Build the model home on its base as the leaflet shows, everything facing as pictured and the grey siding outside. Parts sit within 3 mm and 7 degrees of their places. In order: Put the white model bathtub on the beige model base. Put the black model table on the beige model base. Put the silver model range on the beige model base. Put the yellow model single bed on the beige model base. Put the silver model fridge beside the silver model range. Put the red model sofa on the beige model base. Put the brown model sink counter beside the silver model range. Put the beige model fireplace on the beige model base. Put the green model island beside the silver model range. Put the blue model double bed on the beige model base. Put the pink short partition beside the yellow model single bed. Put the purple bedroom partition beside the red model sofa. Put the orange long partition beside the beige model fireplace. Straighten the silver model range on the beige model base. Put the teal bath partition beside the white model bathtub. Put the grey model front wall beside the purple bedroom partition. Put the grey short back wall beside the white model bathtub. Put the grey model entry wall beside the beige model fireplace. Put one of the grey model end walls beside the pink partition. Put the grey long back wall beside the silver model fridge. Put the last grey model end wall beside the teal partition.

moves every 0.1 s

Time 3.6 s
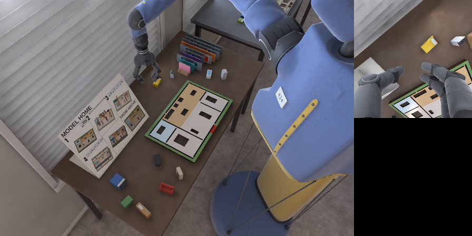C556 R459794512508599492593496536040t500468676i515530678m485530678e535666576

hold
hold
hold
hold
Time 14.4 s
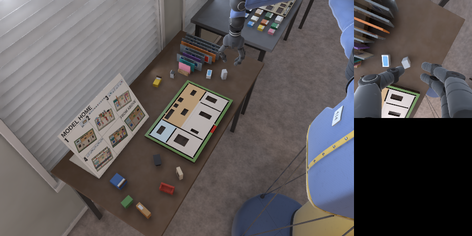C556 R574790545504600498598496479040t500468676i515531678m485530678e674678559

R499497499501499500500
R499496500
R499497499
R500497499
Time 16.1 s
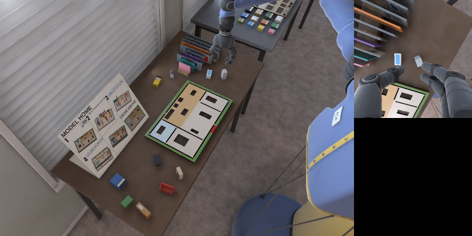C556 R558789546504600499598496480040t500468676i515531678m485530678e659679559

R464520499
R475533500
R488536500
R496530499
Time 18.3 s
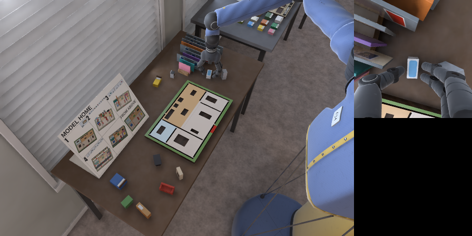C556 R546817547504600499598496480039t500468676i515530678m485530678e642688557

Rt500504500i500495500m500495500
Rt500504500i500495500m500495500
Rt500504500i500495500m500495500
Rt500504500i500495500m500495500
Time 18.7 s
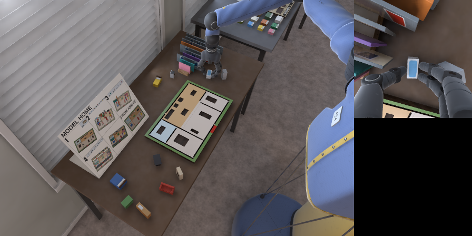C556 R546817547504600499598496480027t500474676i515523678m485523678e642688557

Rt500504500i500495500m500495500
Rt500500501i500499500m500499500
Rt500510496i500493497m500492497
Rt500520492i500485494m500484494
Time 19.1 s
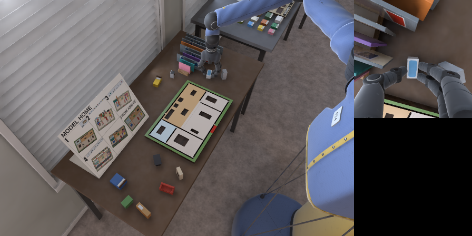C556 R546817547504600500598496480023t500476676i515521678m485521678e642688557

Rt500528487i500479491m500479491
Rt500526488i500480492
R500495497t500526488i500479492m500479491
R498490494
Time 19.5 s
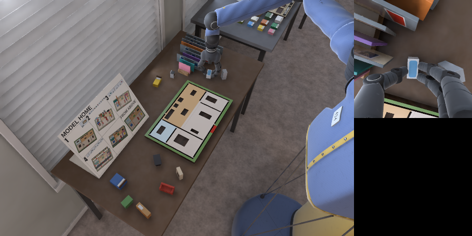C556 R546816546504600499598496481021t500477676i515520677m485520678e642688557

R492487487500501500500e490497499
R486487478501502500500e483498498
R479488468501503500500e475502496
R473489460501504499500e467505494
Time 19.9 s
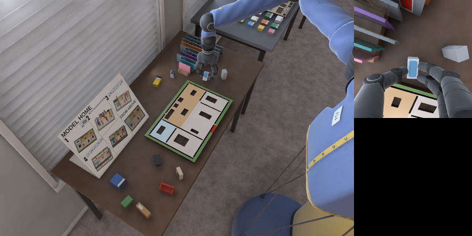C556 R538811535504600500597497477021t500477676i515520677m485520678e636687556

R469492455501504499500e461505492
R468494452501504500500e458506490
R467495451501504500500
R467497450501504499500
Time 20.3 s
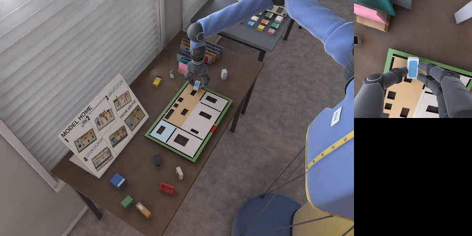C556 R524810514504600502596496471021t500477676i515520677m485520678e618689552

R467499450501504499500e447493482
R466499451501505500500e445479480
R466497451501505500500e443476476
R468497451501504500500e448488474
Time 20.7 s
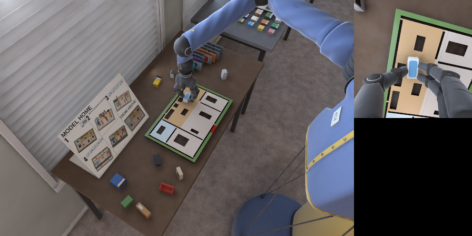C556 R510810492505600503593496464021t500477676i515520677m485520678e593683542

R468497452501504500500e452497472
R468499452500505500500e451493469
R467499451500504500500e453494467
R467497451501504500500e454502464
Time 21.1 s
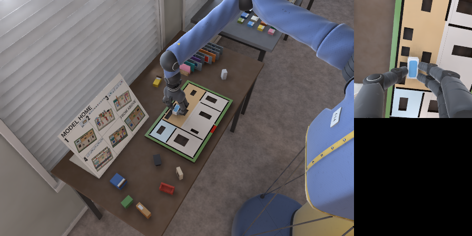C556 R495810470506600504590496458021t500477676i515520677m485520678e572680528

R467497451501504500500e456503462
R469499452501504500500e456495459
R472499458501504500500e462493461
R476497465501503500500
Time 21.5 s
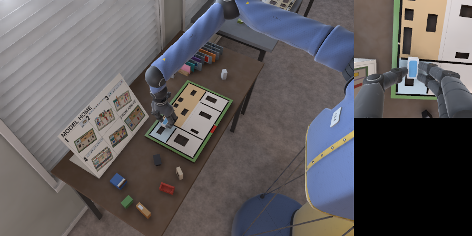C556 R482809451508600505587496452021t500477676i515520677m485520678e554678510

R483498473500502500500
R489500480500502500500e486503482
R493498488e489493486
R497498495e492491491
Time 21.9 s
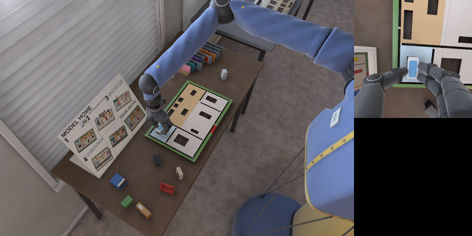C556 R478810443508600505586495450021t500477676i515520677m485520678e547677501

R500498498500500501500e497495497
Re499501500
hold
hold
hold
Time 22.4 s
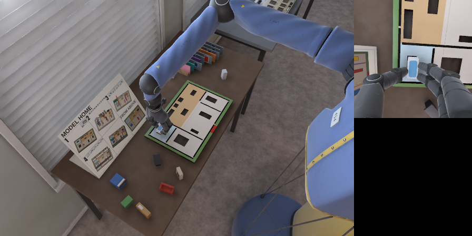C556 R478810443508600505586496450021t500477676i515520677m485520678e546675500

hold
R501499500
R501501502
R501502502500501499500
R500502501
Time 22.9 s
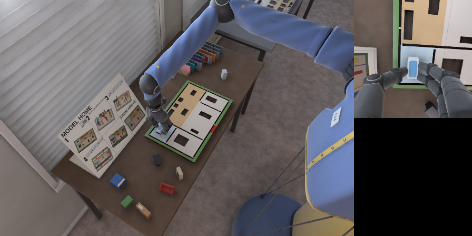C556 R478811444508600505586495449021t500477676i515520677m485520678e546676500

R500502499
R500503498
R500503497
R500502496500500501500
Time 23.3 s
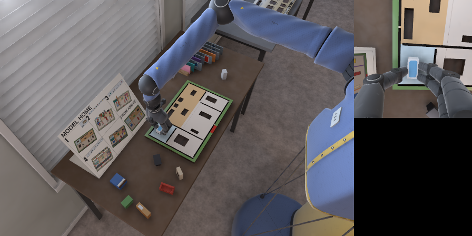C556 R477813444509600505586495449021t500477676i515520677m485520678e546677499

R500503497498500502500
R502502500495499503500
R502501501494500504500
R502500501
